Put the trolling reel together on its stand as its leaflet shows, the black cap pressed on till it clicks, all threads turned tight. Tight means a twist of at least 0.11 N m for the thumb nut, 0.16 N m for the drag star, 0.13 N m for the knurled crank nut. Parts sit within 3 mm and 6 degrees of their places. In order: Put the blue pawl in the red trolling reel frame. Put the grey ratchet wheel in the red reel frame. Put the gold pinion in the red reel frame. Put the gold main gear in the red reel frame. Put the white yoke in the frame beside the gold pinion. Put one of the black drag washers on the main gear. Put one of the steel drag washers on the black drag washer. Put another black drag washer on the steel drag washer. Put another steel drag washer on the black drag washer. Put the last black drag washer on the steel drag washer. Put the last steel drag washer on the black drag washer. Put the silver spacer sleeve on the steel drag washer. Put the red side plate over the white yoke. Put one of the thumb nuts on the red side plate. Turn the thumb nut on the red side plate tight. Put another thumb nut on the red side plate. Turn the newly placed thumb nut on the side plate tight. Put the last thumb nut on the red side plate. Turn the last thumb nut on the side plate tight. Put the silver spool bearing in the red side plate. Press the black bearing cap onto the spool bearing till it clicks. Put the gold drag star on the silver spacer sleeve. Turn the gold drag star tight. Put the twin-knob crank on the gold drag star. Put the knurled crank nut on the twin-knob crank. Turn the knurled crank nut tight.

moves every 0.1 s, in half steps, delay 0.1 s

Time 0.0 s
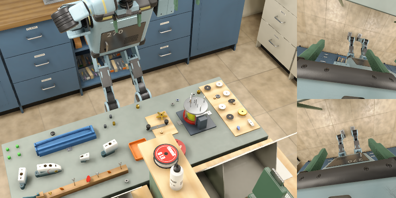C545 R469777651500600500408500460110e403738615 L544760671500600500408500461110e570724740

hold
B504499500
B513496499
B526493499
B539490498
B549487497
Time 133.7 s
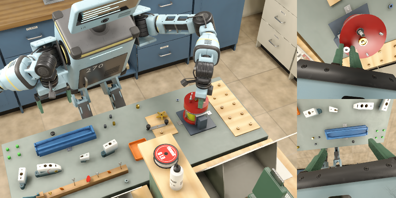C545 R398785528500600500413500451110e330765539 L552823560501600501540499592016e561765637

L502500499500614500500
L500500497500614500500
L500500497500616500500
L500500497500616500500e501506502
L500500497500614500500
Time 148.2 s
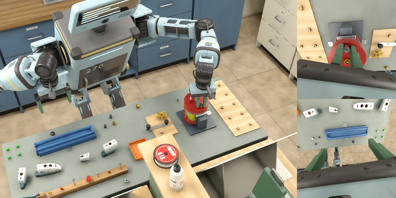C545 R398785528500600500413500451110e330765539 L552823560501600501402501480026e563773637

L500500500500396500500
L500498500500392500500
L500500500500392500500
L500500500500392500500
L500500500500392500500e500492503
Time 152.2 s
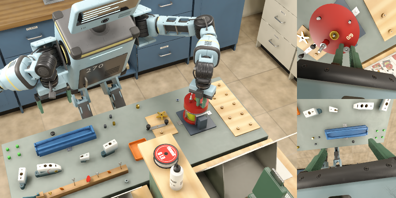C545 R398785528500600500413500451110e330765539 L552823560501600501573500432017e562769637

L499500498500608500500
L500500500500472500500
hold
hold
hold
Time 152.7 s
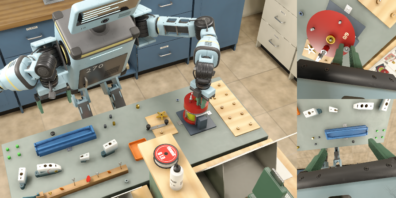C545 R398785528500600500413500451110e330765539 L552823560501600501567500426016e562770637

hold
L500500500500548500500e500496500
L500500500500598500500
L500500500500616500500
L500500500501618502500
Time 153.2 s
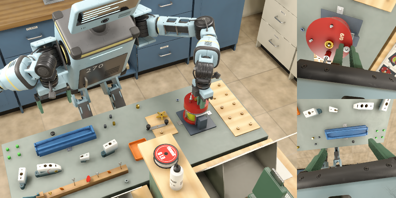C545 R398785528500600500413500451110e330765539 L552823560501600501527500404017e562770637

L500500500501618502500e500500500
L500500500500608500500
L500500500500568500500
hold
hold
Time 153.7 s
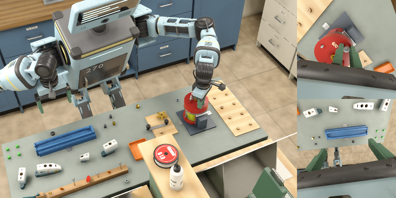C545 R398785528500600500413500451110e330765539 L552823560501600501445501416017e563771637

L500500500500502500500
hold
hold
L500500500500500500510
L500500500500500500506
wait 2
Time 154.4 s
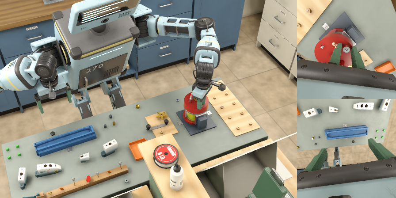C545 R398785528500600500413500451110e330765539 L552823560501600501445501417023e563771637

hold
hold
R499496477500502500460 L500476503
R502492452500504500460 L498452510
R503502428500506500460 L491436530
R503516409500508500460e518496490 L484434552
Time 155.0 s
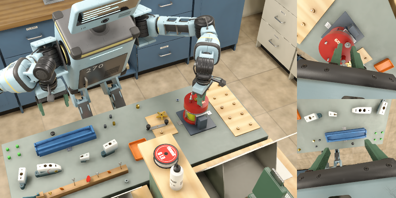C545 R398784521500600500412500452085e332765538 L552816562501600501445501417023e563769638

R504526404500508500460e521490491 L479442572
R504528401497508500465e525494487 L478456583
R504530401497508500500 L476466590
R504534404498508501500 L473474593
R505540405500506500500 L473480593
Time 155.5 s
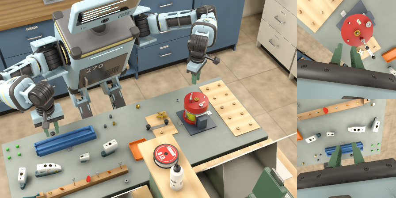C545 R399792491500600501408500461028e341765533 L546802586502600500445501417023e567765659

R505544408499506498500 L474484594e502502578
R503552412497508500500 L476490587
R502562418497508500500 L477496579
R504574427497508500500 L483508558
R503580435497508500500 L491516536
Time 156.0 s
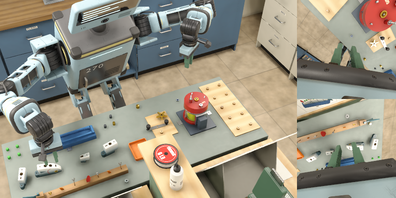C545 R399807468501600501405501467028e353770527 L541801608503600500445501416023e567768678

R501588448500508500500 L496512517
R503594459500508500500 L498504504
R501600470497508500500
R499600480497508500500
R500594490499508498500
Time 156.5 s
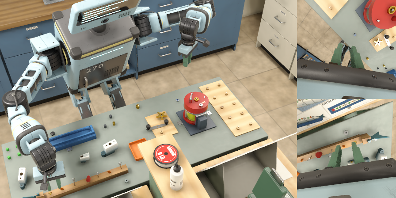C545 R399833457500600500403500475028e360781524 L540802610502600501445502416023e567770680

R502584496499506498500
R502566499500504500500
R501546502500504500500
R500524500
hold
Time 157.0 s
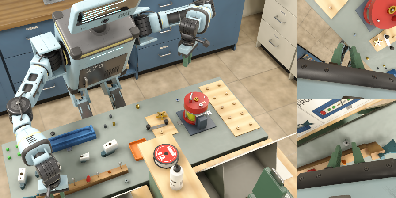C545 R400849456501600500402501479028e361788523 L540802610502600501445502416023e567770680

hold
hold
R500508497
R501518494
R502522496
R502518499499500498500
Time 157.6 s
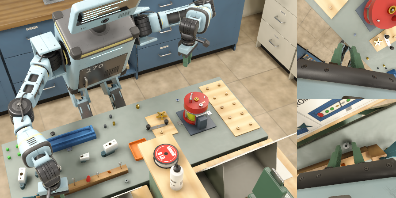C545 R400852456501600500402501479028e363789523 L540802610502600501445502416023e567770680

R500510500
hold
hold
R500500500500500500472
hold
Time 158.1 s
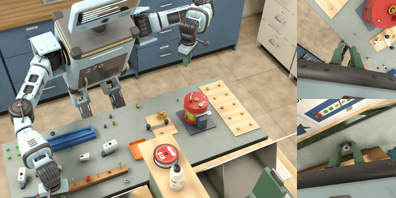C545 R400854456501600499402501479020e362790523 L540802610502600501445502416023e567770680

hold
hold
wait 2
R500474500
R500444503
R500418510
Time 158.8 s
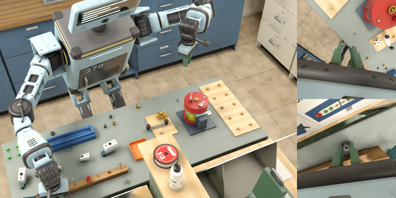C545 R400852456501600499402501479017e362789523 L540802610502600501445502416023e567770680

R498404517
R499398527
R499404540
R498412554e456458516
R497420565
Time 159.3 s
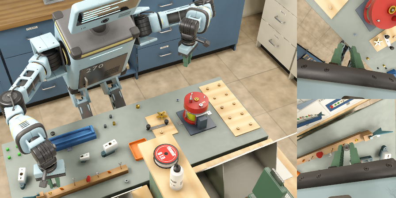C545 R400826462502600499402501479017e354778525 L540802610502600501445502416023e567770680

R497430578
R496440586
R497452593
R498462598
R497470601
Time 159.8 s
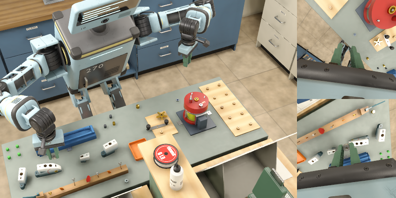C545 R399807487501600499402501479017e337772533 L540802610502600501445502416023e567770680

R497474603
R496478605e467492522
R497480603e469488523
R496484599
R497492591
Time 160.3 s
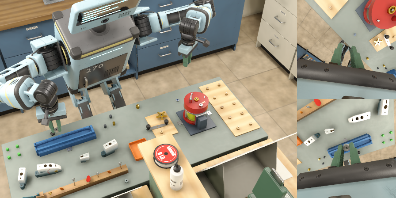C545 R398801515501600499402501479017e328771539 L540802611502600501445502416023e567770680

R499504568
R500512544
R499510521
hold
hold
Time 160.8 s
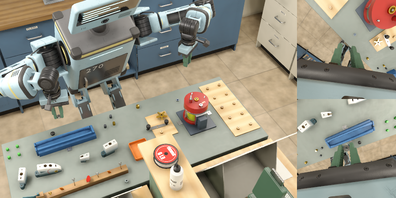C545 R398802528501600500402501479017e325771541 L540802610502600501445502416023e567770680

hold
R501500502 B500501501
B501505502
B502511504
B503516507
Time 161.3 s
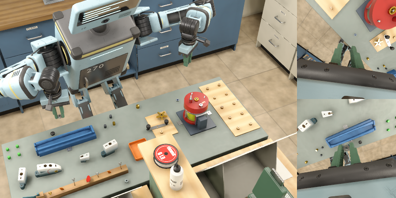C545 R401802529501600501402501478017e328771541 L542802612502600501446502416023e569770681

B504521509
B505526511
B505529512
B506531513
B506534514
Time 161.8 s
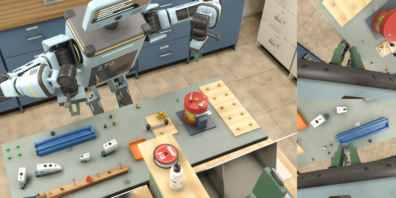C545 R420802533501600501403501474017e347771542 L558802622502600501449502414023e582770692

B506535515
B506535515
B506535515
B506533514
B506531513
